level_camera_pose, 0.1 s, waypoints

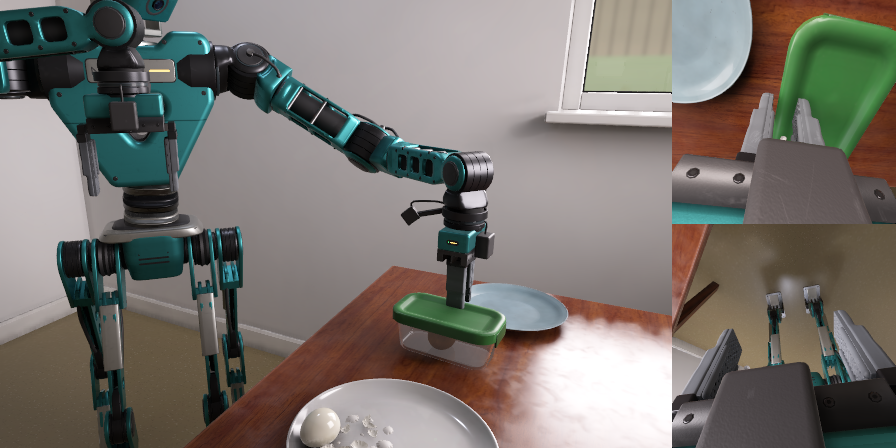R -284 145 691, 0 100 0, -96 0 -30, 94. L 203 350 757, 0 100 0, -54 0 -84, 22. Camera 428, 0 28 96, 100 0 0
R429536423500600500404500470094 L551587439500600500446500416022

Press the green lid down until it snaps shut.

L550586438500600499446500416062
